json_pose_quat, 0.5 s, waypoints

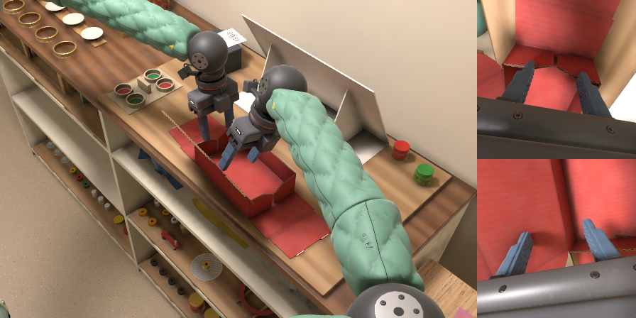R 689 119 145, -32 20 -93, 95 12 -30, 69. L 723 279 83, 2 -14 -99, 99 13 0, 57. Base. Camera 305 -531 939, 35 59 -72, 87 -50 1
{"right": {"position": [0.689, 0.119, 0.145], "rotation": [0.190, -0.662, -0.724, 0.033], "gripper": 0.069}, "left": {"position": [0.723, 0.279, 0.083], "rotation": [0.055, 0.659, 0.749, -0.047], "gripper": 0.057}, "base": [0.000, 0.000, 0.000]}

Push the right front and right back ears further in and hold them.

{"right": {"position": [0.720, 0.113, 0.145], "rotation": [0.181, -0.698, -0.691, 0.044], "gripper": 0.070}, "left": {"position": [0.721, 0.278, 0.071], "rotation": [0.049, 0.660, 0.748, -0.053], "gripper": 0.055}}
